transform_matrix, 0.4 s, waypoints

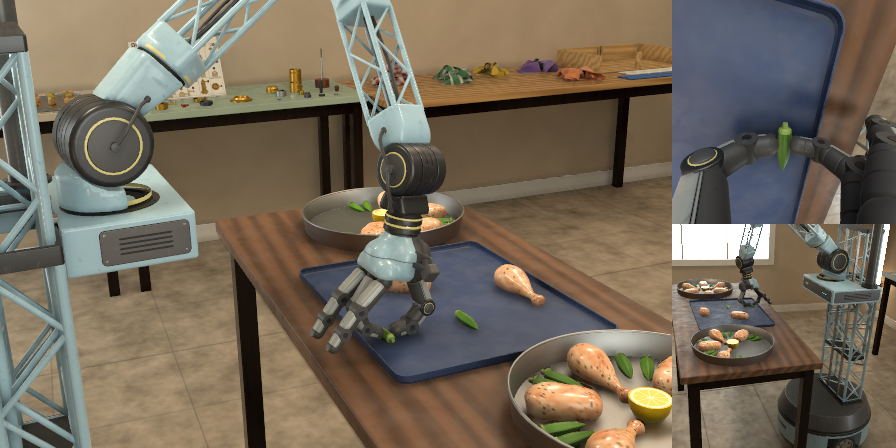R 440 -252 11, -18 -1 -98, -98 -5 18, 12, tips 0 -19 157, 30 110 169, 0 16 160, -30 109 169. Base. Camera -92 -1344 604, 36 88 -31, 92 -39 -3
matrix: 0.053 -0.982 -0.182 0.440 -0.999 -0.052 -0.013 -0.252 0.004 0.182 -0.983 0.011; gripper: 0.012; thumb: 0.000 -0.019 0.157; index: 0.030 0.110 0.169; middle: 0.000 0.016 0.160; ring: -0.030 0.109 0.169
base: 0.000 0.000 0.000

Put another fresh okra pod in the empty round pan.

matrix: 0.053 -0.982 -0.182 0.440 -0.999 -0.052 -0.013 -0.252 0.004 0.182 -0.983 0.024; gripper: 0.000; thumb: 0.000 -0.018 0.157; index: 0.030 0.106 0.170; middle: 0.000 0.015 0.159; ring: -0.030 0.106 0.170
base: 0.000 0.000 -0.001
